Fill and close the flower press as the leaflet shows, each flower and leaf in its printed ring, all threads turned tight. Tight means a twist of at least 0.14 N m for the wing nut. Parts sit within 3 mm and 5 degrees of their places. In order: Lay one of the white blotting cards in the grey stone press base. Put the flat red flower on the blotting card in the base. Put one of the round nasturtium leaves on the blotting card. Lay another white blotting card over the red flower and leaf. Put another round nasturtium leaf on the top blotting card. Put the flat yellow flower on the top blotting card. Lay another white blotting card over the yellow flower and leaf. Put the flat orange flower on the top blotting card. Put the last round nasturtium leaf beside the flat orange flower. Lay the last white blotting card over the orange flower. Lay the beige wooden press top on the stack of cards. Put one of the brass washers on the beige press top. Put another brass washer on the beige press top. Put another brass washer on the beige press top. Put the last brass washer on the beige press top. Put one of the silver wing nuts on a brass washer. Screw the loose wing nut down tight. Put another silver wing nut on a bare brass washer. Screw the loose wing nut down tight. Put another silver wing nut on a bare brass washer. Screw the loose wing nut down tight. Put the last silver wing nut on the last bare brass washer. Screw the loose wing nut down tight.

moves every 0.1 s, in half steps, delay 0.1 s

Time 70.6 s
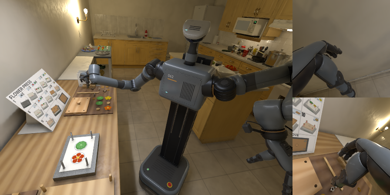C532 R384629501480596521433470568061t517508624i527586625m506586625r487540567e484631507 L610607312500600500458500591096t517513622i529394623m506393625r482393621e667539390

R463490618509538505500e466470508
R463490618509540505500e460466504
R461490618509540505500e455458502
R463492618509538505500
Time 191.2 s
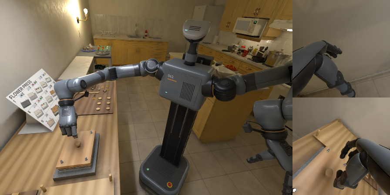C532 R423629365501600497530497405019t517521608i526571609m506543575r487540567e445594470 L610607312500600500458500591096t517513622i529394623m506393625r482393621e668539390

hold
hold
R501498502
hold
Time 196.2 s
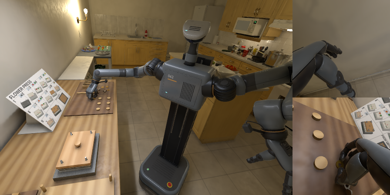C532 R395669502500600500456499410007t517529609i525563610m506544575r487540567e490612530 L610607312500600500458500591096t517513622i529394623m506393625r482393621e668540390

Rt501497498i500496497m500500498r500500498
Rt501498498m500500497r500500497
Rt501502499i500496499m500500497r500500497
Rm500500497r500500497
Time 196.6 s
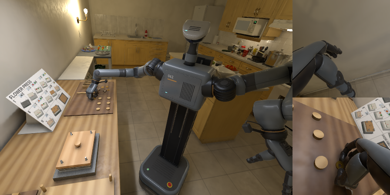C532 R395669502500600500456500410009t518526607i525560608m506544573r487540565e490612530 L610607312500600500458500591096t517513622i529394623m506393625r482393621e668540390

Rm500500497r500500497
Rt500502499m500500497r500500497
Rm500500497r500500497
Rm500500497
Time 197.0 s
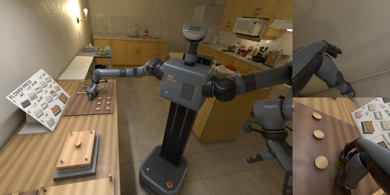C532 R395669502500600500456500410008t518528607i525561609m506544569r487540561e490612530 L610607312500600500458500591096t517513622i529394623m506393625r482393621e668540390

R500488496
R502462488498498501500m500501498r500501499
R506450463498496501500
R515458422500492500500
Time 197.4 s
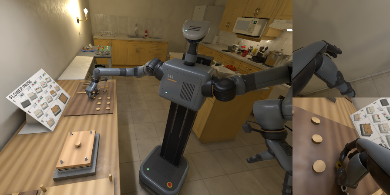C532 R395664500500600499457499410008t518528608i525561609m506544566r487541559e491611531 L609607312500600500458500591096t517513622i529394623m506393625r482393621e668540390

R520470394502490499500e494492500
R521476380500488500500r500501499e488494497
R523480380500488500500
R525482379498488501500
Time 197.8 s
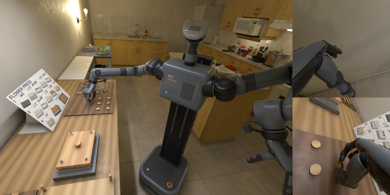C532 R399658477500600500464500407008t518528608i525561609m506545566r487542558e490609531 L610607312500600500458500591096t517513622i529394623m506393625r482393621e668540390

R525480379498490501500
R527480378498490501500
R528480380500488500500
R528480382499488498500
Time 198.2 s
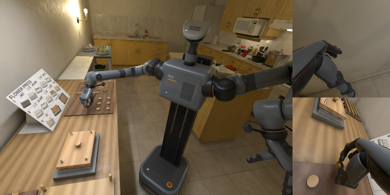C532 R405654451500600500471499404008t518528607i525561609m506545566r487542558e483609527 L610607312500600500458500591096t517513622i529394623m506393625r482393621e668540390

R530480381497488499500
R532480380498488501500
R533480382498488501500
R533480382498488501500
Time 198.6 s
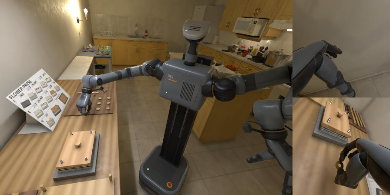C532 R411650426500600500480500402008t518528607i525561609m506545566r487542558e473609519 L610607312500600500458500591096t517513622i529394623m506393625r482393621e668540390

R534480384500490500500
R535480383500490500500
R538480384498488501500
R538480384498488501500
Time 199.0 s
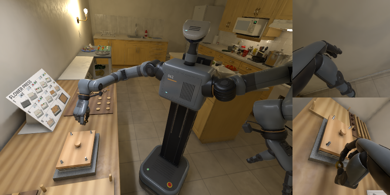C532 R419646401500600500488500401008t518528607i525561609m506545566r487542558e462608506 L610607312500600500458500591096t517513622i529394623m506393625r482393621e668540390

R540480383498488501500
R540480383497488499500
R543480384497488499500
R544480384498488501500
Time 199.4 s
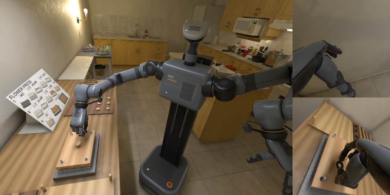C532 R427641376500600500497500400008t518528607i525561609m506545566r487542558e454610486 L610607312500600500458500591096t517513622i529394623m506393625r482393621e668540390

R543480386498488501500
R542482389498490501500
R535496407498492501500
R524518442498494501500
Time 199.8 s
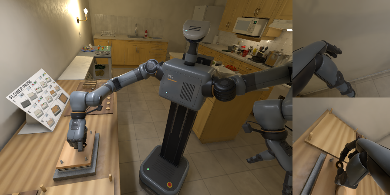C532 R436637352500600500505500400008t518528607i525561609m506545566r487542558e452611463 L610607312500600500458500591096t517513622i529394623m506393625r482393621e668540390

R511526474
R503516492
R500504500
Rt499501499
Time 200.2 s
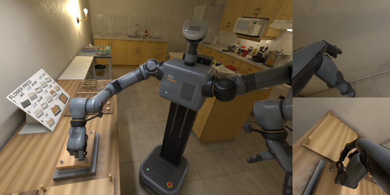C532 R438641346500600499507499400008t518528607i525561609m506545566r487542558e453612456 L610607312500600500458500591096t517513622i529394623m506393625r482393621e668540390

hold
hold
hold
hold
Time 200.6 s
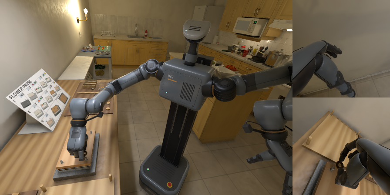C532 R438641346500600499507499400008t517528608i525561609m506545566r487542558e453612456 L610607312500600500458500591096t517513622i529394623m506393625r482393621e668540390

R498500501
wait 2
R500500500
hold
R500502500
R503514501502498499500
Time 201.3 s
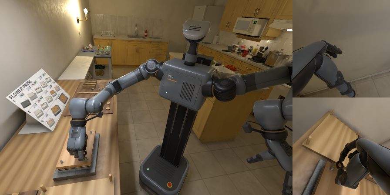C532 R438641346500600499507499400008t517528608i525561609m506545566r487542558e453612456 L610607312500600500458500591096t517513622i529394623m506393625r482393621e668540390

R504526500
R504528500
R503522501
R500512500
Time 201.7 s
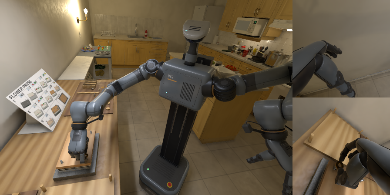C532 R439646346500600500508500400008t517528608i525561609m506545566r487542558e454613456 L610607312500600500458500591096t517513622i529394623m506393625r482393621e668540390

R500504500
hold
hold
R500504500i500496497
R500508500
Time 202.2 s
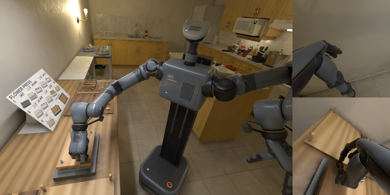C532 R439647346500600500508500400008t517528608i525561609m506545566r487542558e455614456 L610607312500600500458500591096t517513622i529394623m506393625r482393621e668540390

R501512502
R500514500498502501500
R500518500
R499520503500500500500
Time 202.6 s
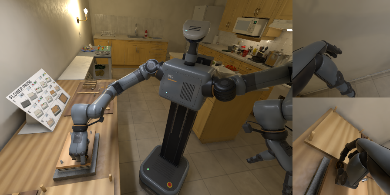C532 R439649346500600499507499400009t517527608i525561608m506545566r487542558e455615457 L610607312500600500458500591096t517513622i529394623m506393625r482393621e668540390

R499512503
hold
hold
hold
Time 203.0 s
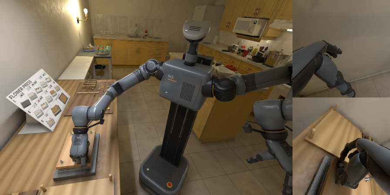C532 R439652346500600499507499400009t517528607i525561608m506545566r487542558e455616457 L610607312500600500458500591096t517513622i529394623m506393625r482393621e668540390

Rt500501500i500498500
Rt500499500i500499500
R500498500i500501500
Rt500498500i500502500
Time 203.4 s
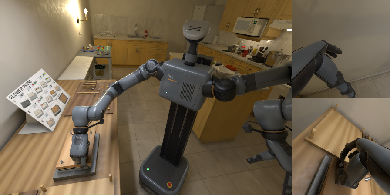C532 R439652346500600499507499400009t517527607i525561609m506545566r487542558e455616457 L610607312500600500458500591096t517513622i529394623m506393625r482393621e668540390

Rt500497500i500503500
Rt501494500i501508500m500499504r500499504
Rt501496500m500500506r500499505
Rm500500507r500499505
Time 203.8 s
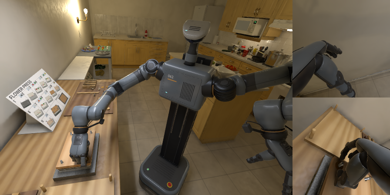C532 R439652346500600499507499400017t517522607i526567608m506544568r487541560e455616457 L610607312500600500458500591096t517513622i529394623m506393625r482393621e668540390

Rm500500505r500499505
hold
hold
Rm500500501r500500501
R499484503
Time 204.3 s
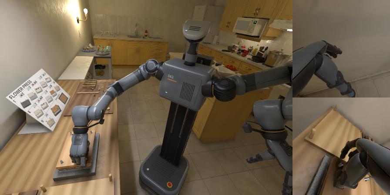C532 R439652346500600499507499400019t517521607i526570608m506544574r487540566e455616457 L610607312500600500458500591096t517513622i529394623m506393625r482393621e668540390

R498456505
R489442526500506500500
R474450561500514500500
R461472592500518500500
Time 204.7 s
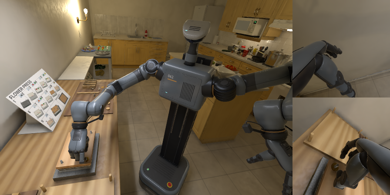C532 R438644348500600499505499400019t517521607i526570608m506544575r487540567e454613459 L610607312500600500458500591096t517513622i529394623m506393625r482393621e668540390

R453492609500520500500
R449506617501522497500
R447510618501524497500
R450510619502524499500
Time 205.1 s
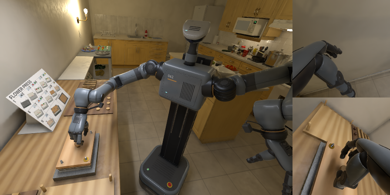C532 R429641370500600499491499400019t517521607i526570608m506544575r487540567e453612479 L610607312500600500458500591096t517513622i529394623m506393625r482393621e668540390

R455510619502524499500
R457510620502524499500
R460510621502524499500
R462510622502524499500
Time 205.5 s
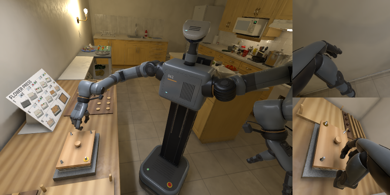C532 R419643396500600499473499404019t517521607i526570608m506544575r487540567e459608501 L610607312500600500458500591096t517513622i529394623m506393625r482393621e668540390

R468510624500524500500
R472510625500524500500
R475512626503524501500
R477512627502524499500
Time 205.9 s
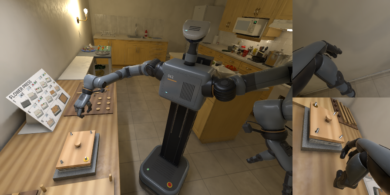C532 R412645422500600498457498410019t517521607i526570608m506544575r487540567e471607519 L610607312500600500458500591096t517513622i529394623m506393625r482393621e668540390

R483512629502524499500
R487510629502524499500
R490510630502524499500
R494512630502526499500
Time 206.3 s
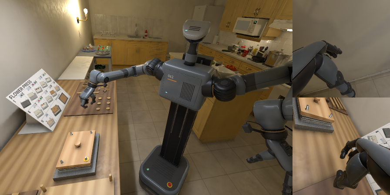C532 R408647449499600499442499419019t517521607i526570608m506544575r487540567e487608530 L610607312500600500458500591096t517513622i529394623m506393625r482393621e668540390

R498512629502526499500
R500510628502524499500
R504510628502522499500
R509510629500522500500e568524502
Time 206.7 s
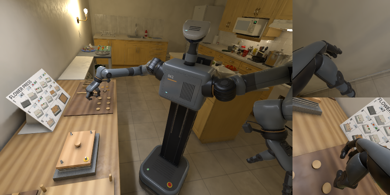C532 R407649476500600499428499431019t517521607i526570608m506544575r487540567e503608536 L610607312500600500458500591096t517513622i529394623m506393625r482393621e668540390

R512510627500524500500e564532493
R516510626502524499500e555536486
R520510624502522499500e548522491
R520510624502522499500e539524486
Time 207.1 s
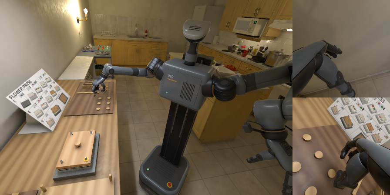C532 R410651504499600499417499444019t517521607i526570608m506544575r487540567e516614536 L610607312500600500458500591096t517513622i529394623m506393625r482393621e668539390

R520508626502522499500e531522485
R521510623500522500500
R521512621500522500500
R518518599502518499500
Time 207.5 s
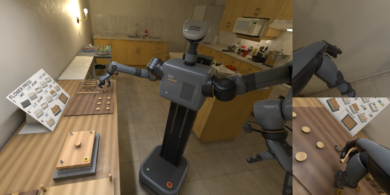C532 R414653530499600499409499459019t517521607i526570608m506544575r487540567e523617533 L610607312500600500458500591096t517513622i529394623m506393625r482393621e668539390

R510532561502510499500
R505532528502504499500
R501518508
hold
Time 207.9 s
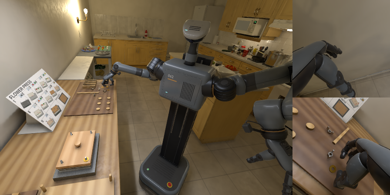C532 R417659545500600499406499467019t517521607i526570608m506544575r487540567e525617533 L610607312500600500458500591096t517513622i529394623m506393625r482393621e668539390

hold
hold
hold
R497518499500502500500
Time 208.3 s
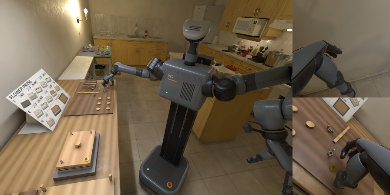C532 R417659545500600500406500467019t517521607i526570608m506544575r487540567e525617533 L610607312500600500458500591096t517513622i529394623m506393625r482393621e668539390

R497536499
R497542499
R498538501
R500528500
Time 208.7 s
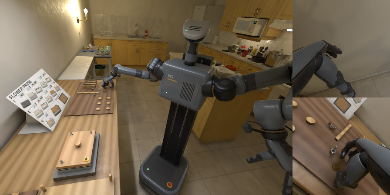C532 R416665545500600500405500467019t517521607i526570608m506544575r487540567e524619532 L610607312500600500458500591096t517513622i529394623m506393625r482393621e668539390

R502518499
R499508498
hold
hold
